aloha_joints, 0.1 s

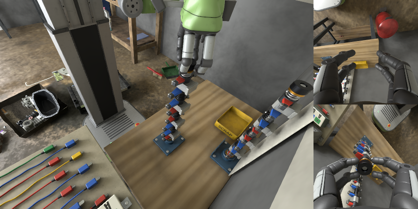R joints -24 15 71 27 60 -148 -51, 548 11 1093, 0 0 -100, -72 70 0, 26, tips 18 -21 130, 18 21 131, -18 21 130, -18 -21 130. L joints 69 -32 45 96 74 -130 -116, 293 438 939, 44 -10 -89, 21 98 0, 50, tips 19 33 147, 18 -33 147, -18 -33 147, -18 33 147. Torso joints 810. Base. Camera 708 -250 1285, -46 48 -75, 68 74 5
[1.204, -0.560, 0.785, 1.681, 1.295, -2.269, -2.031, 0.40, 0.019, 0.033, 0.147, 0.018, -0.033, 0.147, -0.018, -0.033, 0.147, -0.018, 0.033, 0.147, -0.420, 0.269, 1.234, 0.469, 1.055, -2.591, -0.893, 0.21, 0.018, -0.021, 0.130, 0.018, 0.021, 0.131, -0.018, 0.021, 0.130, -0.018, -0.021, 0.130, 0.810, 0.000, 0.000, 0.000]

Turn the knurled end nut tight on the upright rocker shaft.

[1.204, -0.560, 0.784, 1.681, 1.294, -2.268, -2.032, 0.39, 0.019, 0.033, 0.147, 0.018, -0.033, 0.147, -0.018, -0.033, 0.147, -0.018, 0.033, 0.147, -0.419, 0.264, 1.231, 0.482, 1.065, -2.604, -1.397, 0.20, 0.018, -0.022, 0.130, 0.018, 0.021, 0.130, -0.018, 0.021, 0.130, -0.018, -0.021, 0.130, 0.811, 0.000, 0.000, 0.000]
